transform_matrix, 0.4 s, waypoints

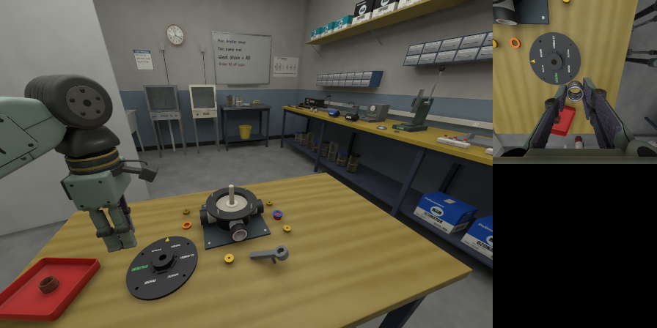R 571 56 200, -1 1 -100, -98 19 1, 27. Base. Camera 238 -42 469, 80 -42 -43, -46 -89 0
matrix: -0.188 -0.982 -0.007 0.571 -0.982 0.188 0.005 0.056 -0.004 0.008 -1.000 0.200; gripper: 0.027
base: 0.000 0.000 0.000

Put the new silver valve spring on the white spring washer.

matrix: -0.189 -0.982 -0.002 0.637 -0.982 0.189 -0.001 -0.078 0.001 0.001 -1.000 0.200; gripper: 0.019
